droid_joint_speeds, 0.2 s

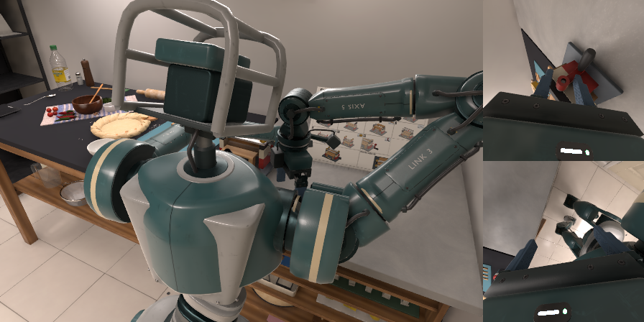R joints 152 40 -105 140 -37 76 -36, 199 -120 1133, 0 -1 -100, -84 -54 1, 110. L joints 90 0 -100 69 -137 89 -13, 632 22 996, 68 37 -63, -70 9 -71, 40. Torso joints 404. Base. Camera -382 -226 1573, 79 31 -52, 36 -93 0

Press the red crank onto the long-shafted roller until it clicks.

[0.00, 0.00, 0.00, 0.00, 0.00, 0.00, 0.00, 0.00, 0.13, 0.01, 0.08, 0.29, 0.10, 0.28, 0.09, 0.64, 0.000, 0.000, 0.000, 0.00]
